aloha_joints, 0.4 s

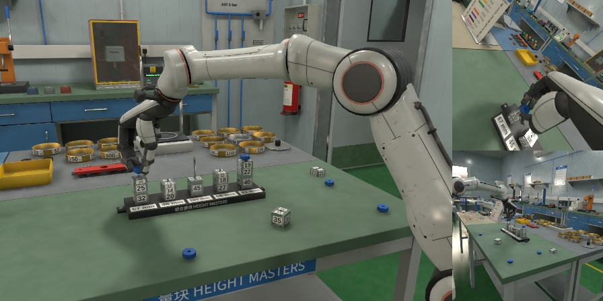R joints -30 25 70 -13 54 -14, 688 392 900, 0 4 -100, 87 49 2, 17, tips 21 48 175, 34 87 178, 9 87 177, -14 61 80, -31 59 72. Torso joints 267. Base. Camera -243 532 1219, 89 -36 -29, -38 -93 1
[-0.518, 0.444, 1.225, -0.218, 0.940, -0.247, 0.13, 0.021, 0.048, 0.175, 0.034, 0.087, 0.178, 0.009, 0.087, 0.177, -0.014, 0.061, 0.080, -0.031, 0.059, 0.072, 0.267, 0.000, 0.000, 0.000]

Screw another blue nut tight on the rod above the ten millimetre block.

[-0.513, 0.430, 1.269, -0.181, 0.887, -0.244, 0.02, 0.023, 0.061, 0.172, 0.033, 0.081, 0.176, 0.009, 0.080, 0.174, -0.014, 0.061, 0.080, -0.030, 0.059, 0.072, 0.267, 0.000, 0.000, 0.000]
